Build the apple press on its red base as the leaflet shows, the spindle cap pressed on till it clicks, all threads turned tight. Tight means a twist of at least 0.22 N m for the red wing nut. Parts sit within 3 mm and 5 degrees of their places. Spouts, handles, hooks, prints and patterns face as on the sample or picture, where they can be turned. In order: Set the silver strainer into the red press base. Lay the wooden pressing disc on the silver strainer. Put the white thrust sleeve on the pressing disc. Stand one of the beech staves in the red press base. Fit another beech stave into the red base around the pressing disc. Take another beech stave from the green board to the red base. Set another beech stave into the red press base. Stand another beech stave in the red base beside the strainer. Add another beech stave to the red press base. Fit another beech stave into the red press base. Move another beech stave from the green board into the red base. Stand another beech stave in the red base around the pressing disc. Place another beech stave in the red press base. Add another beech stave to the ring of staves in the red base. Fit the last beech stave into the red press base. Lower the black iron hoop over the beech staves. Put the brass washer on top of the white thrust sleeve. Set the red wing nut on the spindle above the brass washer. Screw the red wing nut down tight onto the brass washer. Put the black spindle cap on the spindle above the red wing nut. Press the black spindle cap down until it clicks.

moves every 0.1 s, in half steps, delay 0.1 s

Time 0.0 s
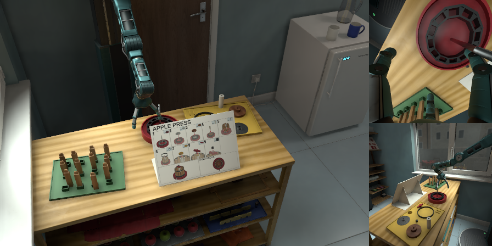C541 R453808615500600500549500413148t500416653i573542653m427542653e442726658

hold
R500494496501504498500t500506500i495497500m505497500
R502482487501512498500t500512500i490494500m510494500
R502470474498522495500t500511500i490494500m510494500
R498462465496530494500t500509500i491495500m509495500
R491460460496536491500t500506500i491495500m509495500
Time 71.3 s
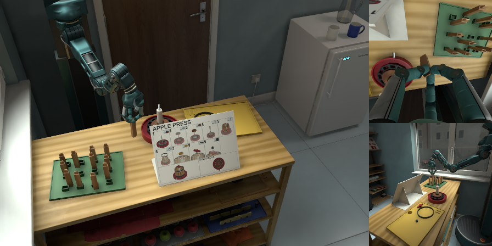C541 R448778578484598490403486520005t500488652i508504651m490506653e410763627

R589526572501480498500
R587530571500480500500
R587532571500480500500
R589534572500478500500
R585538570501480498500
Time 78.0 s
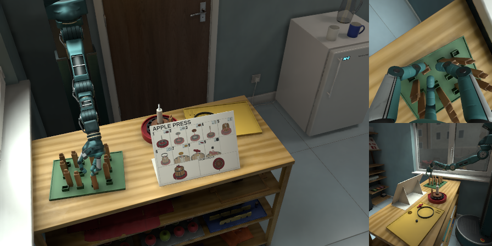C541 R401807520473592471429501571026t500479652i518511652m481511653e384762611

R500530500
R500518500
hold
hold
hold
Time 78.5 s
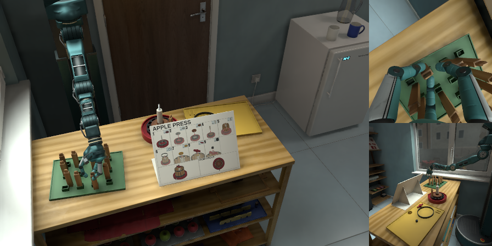C541 R401812520473592471429502571026t500479652i518511652m481511653e384762612

R497500505t500505500i496498500m504497500
R496500512
Rt500505500i496498500m505497500
R500496504t500504500i496498500m505497500
R499480502t500501499i498499499m503498498
R502458501t500502498i497498498m504498497
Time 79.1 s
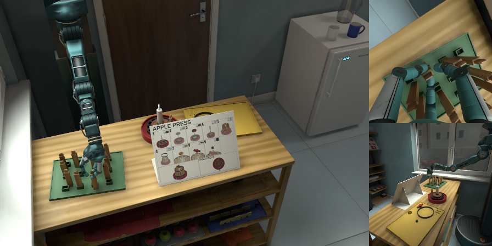C541 R401812522473592471429502571015t500485653i513508652m486508653e383765613

R512428504t500504498i496498498m505497497
R526408511500498500500
R547406522502496501500
R566416533504494502500
R578430549504492502500
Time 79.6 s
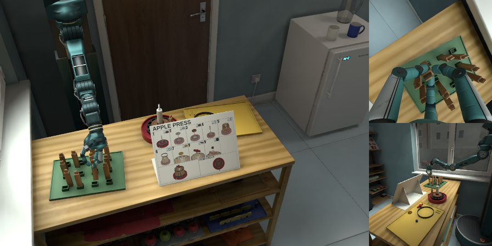C541 R408793525474592471428501569012t500485652i510506650m486508652e389760612

R583448562504490502500
R582466573505488503500
R578476580505486503500
R573488586505486503500
R571498590505488503500
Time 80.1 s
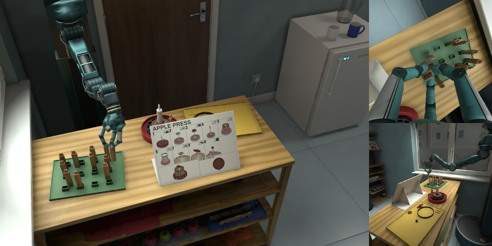C541 R428782542475593471421498561012t500485652i510506650m486508652e400763619

R570504592505488503500
R569508593505488503500
R570510592504488502500
R570510592504488502500
R573514591505490503500
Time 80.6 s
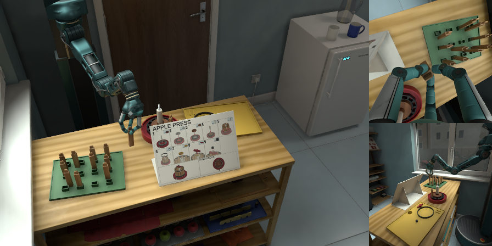C541 R446783566476593472415494552012t500485652i510506650m486508652e410769632

R575514587504490502500
R576516585504490502500
R577518582504490502500
R581522579504492502500
R583528576502492501500
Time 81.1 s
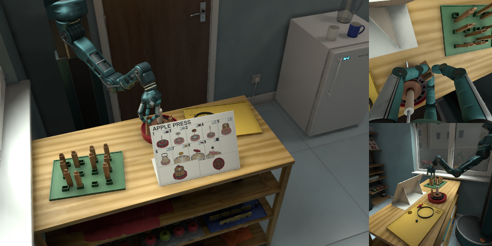C541 R465787588477593472411491544012t500485652i510506650m486508652e419770644

R577538568502494501500
R569544559502494501500
R545546539
R524542519501498498500
R507528504
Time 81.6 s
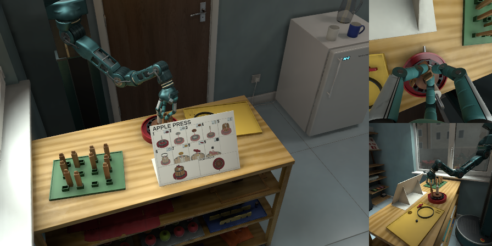C541 R481798603477593472409489540012t500485652i510506650m486508652e424770652

hold
hold
hold
hold
R498502504502498496500
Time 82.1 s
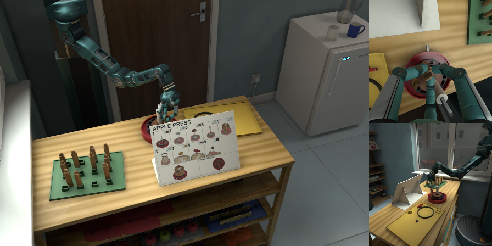C541 R482800603478594473409490540012t500485652i510506650m486508652e424771653

R497506510502498492500
R496508512502498492500
R498506513502498492500
R499508506
R499510502t500503499i499499499m504497498
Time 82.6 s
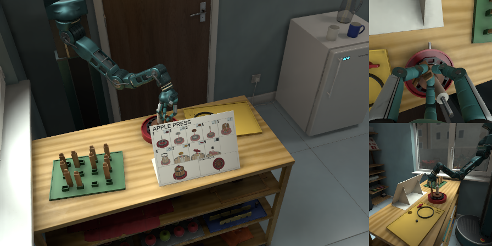C541 R481802606484595474408495538012t500485652i510506650m486508652e421775654

R500512500
R500510500
R500508500
Rm503497499
hold
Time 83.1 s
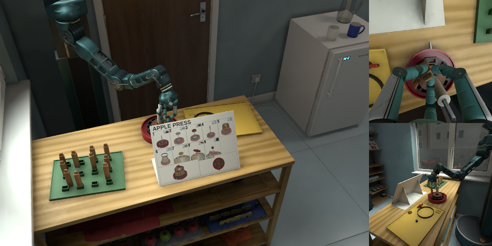C541 R482803606484595474408495538011t500485652i509505650m487508652e421775654

hold
R500498500
R500492500
R500488500
R500486500
Ri500499500m503497498
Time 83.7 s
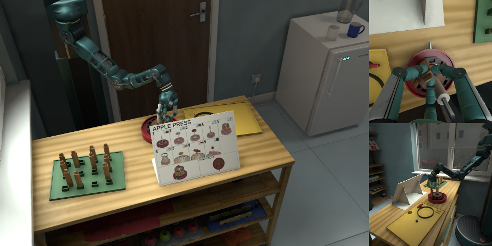C541 R482802606484595474408495538011t500485652i509505650m486508653e421775654

Ri500499500m503497498
Ri500499500m503497498
Rt500504499i500500501m504497499
hold
R498500499505500498500
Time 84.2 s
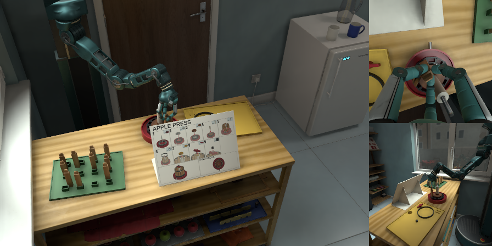C541 R482801606484595474408495538011t500485652i510506651m486508653e421775654

R498502499508500497500m504496498
R499504497508500497500
R499506497508500497500
R499508497
R500510500
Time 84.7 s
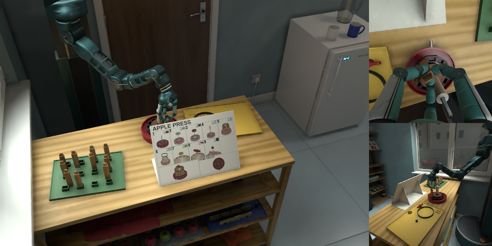C541 R481803605486597480407494537011t500486652i510506651m486508653e421774652

R499512502
R499510502
hold
hold
hold
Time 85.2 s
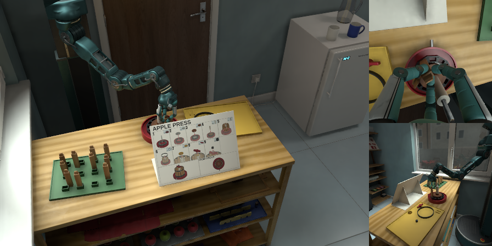C541 R481804606486597480407495537011t500486652i510506651m486508653e420775652

R501500498
R500494500
R498490499
R500486500
R500490500
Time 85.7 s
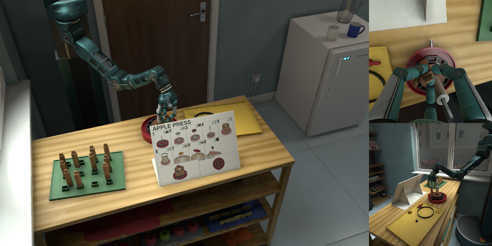C541 R481802605486597480407494537011t500486653i510506651m486508653e421774652

hold
hold
R501500498504500502500
R501502498505500503500
R501502498507500504500
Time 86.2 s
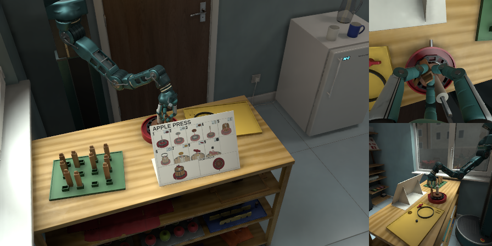C541 R482802605485597482407493537011t500486653i510506651m486508653e421773651

R500506500507500504500
R500506500
R500510500
R500510500
R498512499
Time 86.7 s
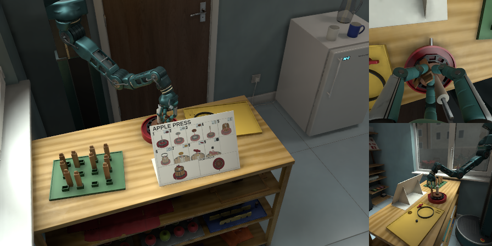C541 R482804606483597485408490537011t500486653i510506651m486508653e422772650

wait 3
R500500500
Rt500502499m503498499
Rt500501500m501499500
Rt500499500m499500500
Rt500499500i501501500m499501500
Rt500498500i502501500m498501500
Rt500497500i503502500m498501500
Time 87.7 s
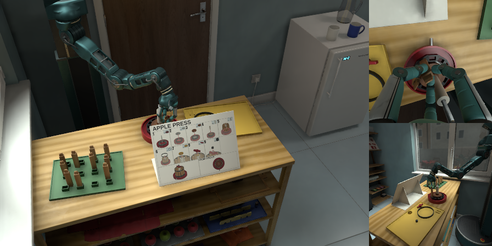C541 R481804605483597485408490537014t500484653i510506651m485509653e422772650

hold
Ri503502501
R500498500m500500499
R500494500500502504500i503501501
R500488500498502508500
R503482499498502513500
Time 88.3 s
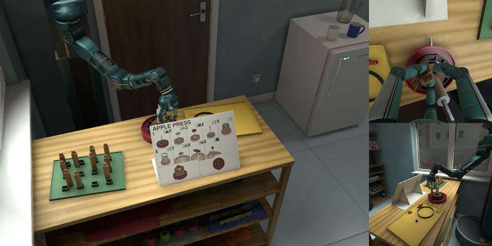C541 R481804605481597485408488538020t500481653i515508652m484509653e423771650

R502480501496502516500
R502480501497504514500
R502486501499502511500
R500490500499502506500
hold
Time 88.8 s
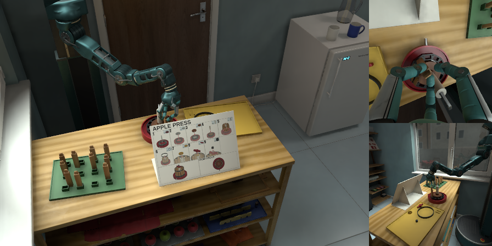C541 R482800605470594484411479540020t500481653i515509652m484509652e428764650

R500500500500500500500
hold
Rt500504500i498499501m502499500
Rt500506500i497498501m504497500
Rt500506500i496498500
Rt500505500i495497500m505497500
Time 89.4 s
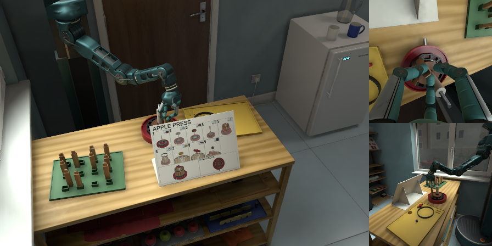C541 R482799605470594483411479540012t500487653i513507653m487508653e428764650

Rt500501499i498499499m501499499
Rt500503498i496498498m503498498
hold
R500508500m503498499
R500516500t500502500
R500522500
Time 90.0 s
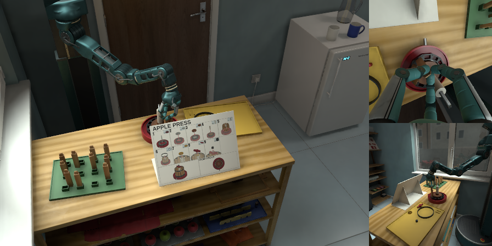C541 R482800605470594483411479540005t500490651i508505651m489506652e427764650

R500526500
R500528500
R500530500
hold
R497516501
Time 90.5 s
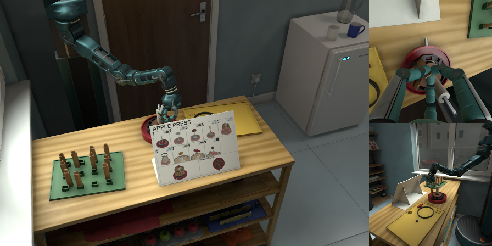C541 R482804605471594483411479540005t500490652i508505651m489507652e427765650

hold
R498516499501498503500
hold
hold
R499500502
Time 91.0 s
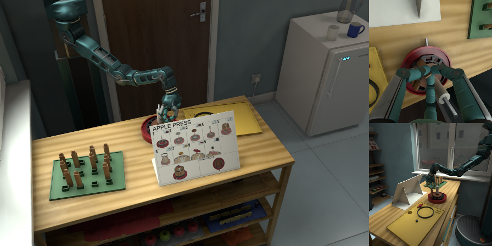C541 R482804605471594483410479539005t500491652i508505651m489507652e427765650

R498482499t500499500i501500500m502499499
R490456488t500493500i506504501m497502500
R476434477499500497500t500485500i514508501m489506500
R449438454501500494500t500485500i514508501m488507500
R424460432502498492500m491505501
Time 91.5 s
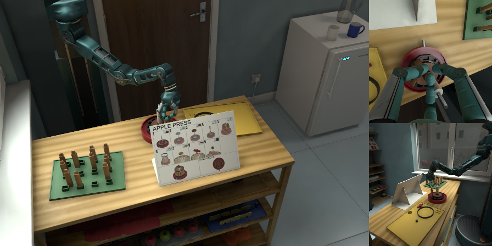C541 R479794602471594483410480539023t500479652i516509652m483510652e426764647

R410482421500498491500
R407492423501496489500
R406496430502496487500
R402498432500496487500
R399502433500496487500
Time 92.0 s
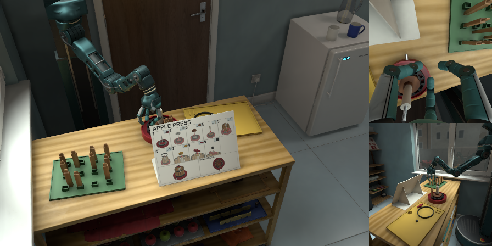C541 R456790583481597483407489536037t500473652i523513652m477513653e410773635

R399504433500494487500
R403504431501496489500
R403506431500496491500
R404508429500498491500
R404510429500498491500
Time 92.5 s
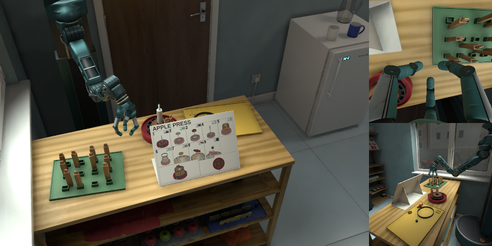C541 R431791565492598482405499532037t500473652i523513652m477513653e392776625

R407512428502498492500
R407512426501498494500
R411512423499498493500
R411514423
R411516423500500496500
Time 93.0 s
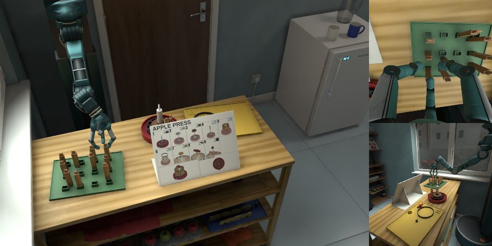C541 R406795544500599483405505531037t500473652i523513652m477513653e376772615

R411518423500500496500
R415518423498498495500
R423520430
R443522449499500497500
R466522469
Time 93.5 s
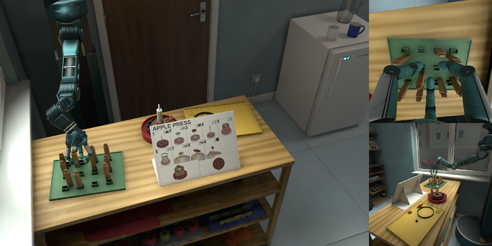C541 R387799527503599483405508530037t500473652i523513652m477513653e364758606

R484514487
hold
R500502500
hold
hold
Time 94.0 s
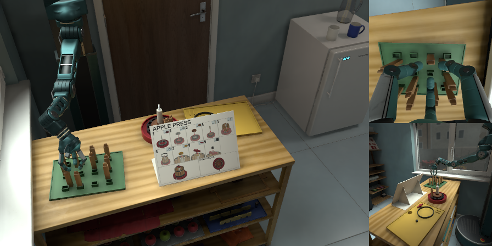C541 R384802524504598483405509530037t500473652i523513652m477513653e363756605

R502512501
R501526503500502500500
R501538503
R500538500
R500536500
